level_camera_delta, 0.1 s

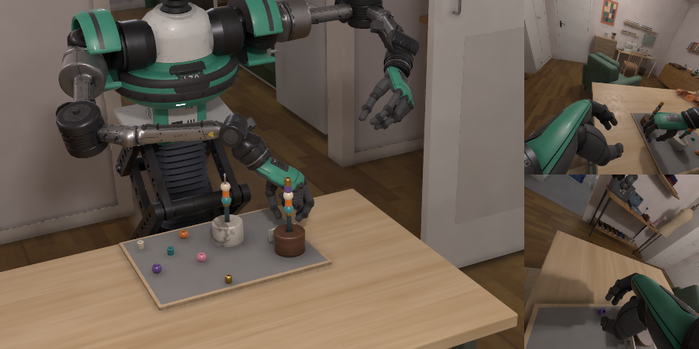R 19 836 1647, 0 100 0, 99 0 -10, 28, tips 15 26 124, 24 68 125, 6 68 125, -10 40 66, -21 39 60. L 207 682 1785, -67 64 -36, -48 -1 88, 31, tips 15 -24 125, 24 -70 125, 6 -70 125, -10 -40 66, -21 -39 60. Base. Camera 884, -2 41 91, 100 4 0

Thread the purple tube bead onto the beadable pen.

R499507500500500500499t500500500i500501500m500501499r500500500l500500500 L500500500500500500499i500501500m500500500r500500500l501500501 B500500500
